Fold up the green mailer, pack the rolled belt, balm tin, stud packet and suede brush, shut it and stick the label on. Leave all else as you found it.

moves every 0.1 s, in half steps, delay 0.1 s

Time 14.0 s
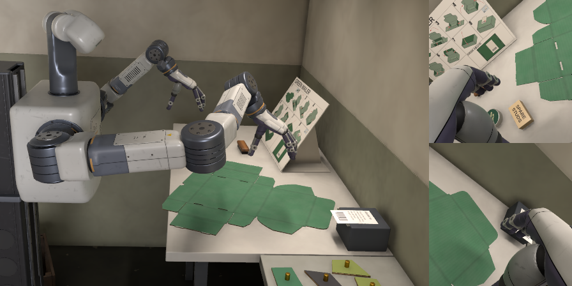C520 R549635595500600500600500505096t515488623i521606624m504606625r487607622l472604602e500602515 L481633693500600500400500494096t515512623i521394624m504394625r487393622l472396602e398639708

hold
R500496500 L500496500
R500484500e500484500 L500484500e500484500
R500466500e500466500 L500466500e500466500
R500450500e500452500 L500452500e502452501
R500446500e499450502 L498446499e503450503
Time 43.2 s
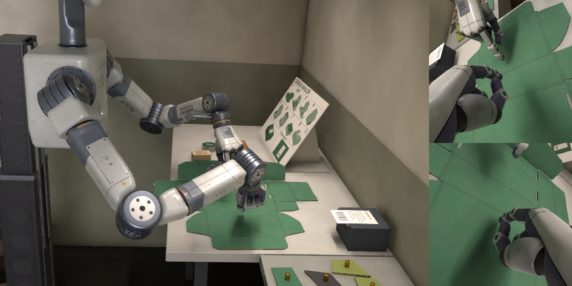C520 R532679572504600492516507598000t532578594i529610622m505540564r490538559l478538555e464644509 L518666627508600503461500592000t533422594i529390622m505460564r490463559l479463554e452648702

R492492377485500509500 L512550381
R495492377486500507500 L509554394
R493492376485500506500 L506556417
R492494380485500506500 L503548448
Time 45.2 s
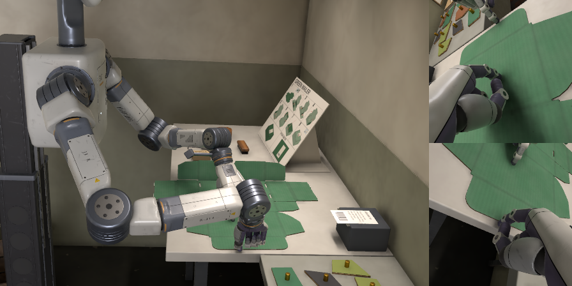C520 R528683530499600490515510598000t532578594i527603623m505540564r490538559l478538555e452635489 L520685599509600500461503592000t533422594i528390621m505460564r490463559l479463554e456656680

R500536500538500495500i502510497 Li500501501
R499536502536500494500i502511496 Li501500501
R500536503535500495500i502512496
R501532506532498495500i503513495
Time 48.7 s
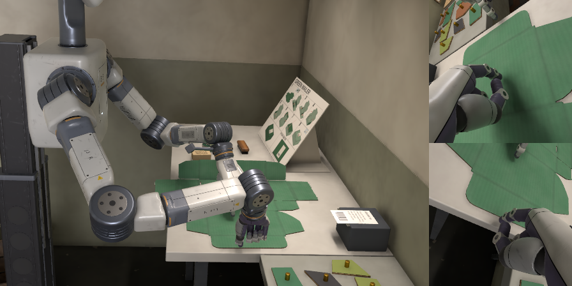C520 R529678528496597477515523596000t532578594i528610622m505540564r490538559l478538555e453633488 L521681601508600503461500592000t533422594i529390621m505460564r490463559l479463554e457654681

R498524512 L500506500
R499514517 L501514498
R499508514 L500526500
R498508509 L500532500
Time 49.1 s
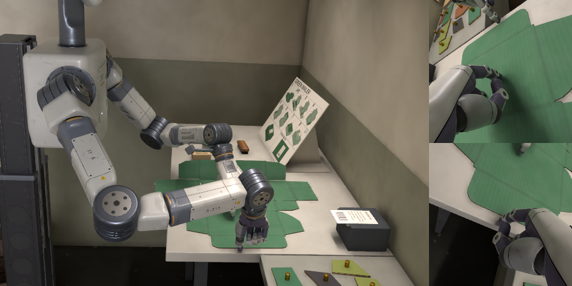C520 R528681529496597475515526596000t532578594i528608622m505540564r490538559l478538555e455633490 L521683601508600503461500592000t533422594i529390622m505460564r490463559l479463554e457655681

Ri501502499 L500524500
hold
R502512504i502502498 Li500501500
R501516506502500501500i502503498 L501514498
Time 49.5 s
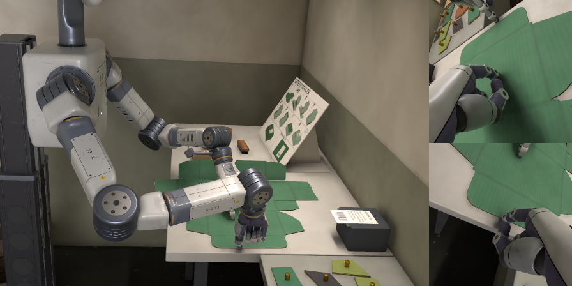C520 R528681530496597475515526596000t532578594i528608622m505540564r490538559l478538555e455634490 L520685601509600501461503592000t533422594i529389621m505460564r490463559l479463554e456656681

R499522504511500499500 L503514497
R497528500524500496500i501506498 L501514496
R498532496532498495500
R498536496537498496500i502509498
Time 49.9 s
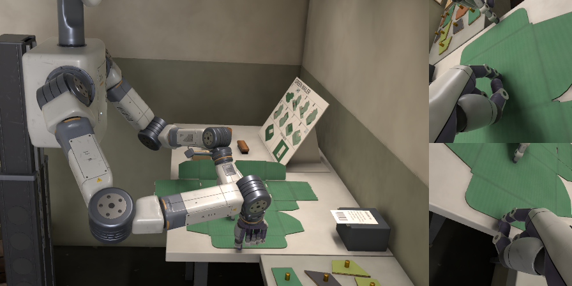C520 R528683531498599487516513598000t532578594i528604622m505540564r490538559l478538555e453635490 L520685600509600500461503592000t533422594i528390621m505460564r490463559l479463554e455656681

R498536499537498496500i502509497 Li501501500
R499536502538500495500i503510497
R500536503536500494500 Li501501501
R499536504535500495500i503511496 Li501500501
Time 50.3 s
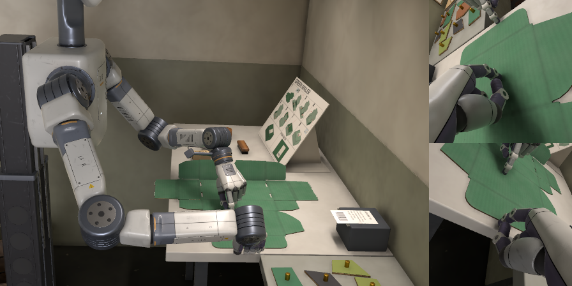C520 R528687530502599515516485598000t532578594i528605623m505540564r490538559l478538555e448639490 L521685600509600500461503592000t533422594i528391621m505460564r490463559l479463554e455656681

R501530508532498495500i503511496
R500526510529498496500i502512495
R501518511524500496500i503513495
R500512513518500497500 Li501499500
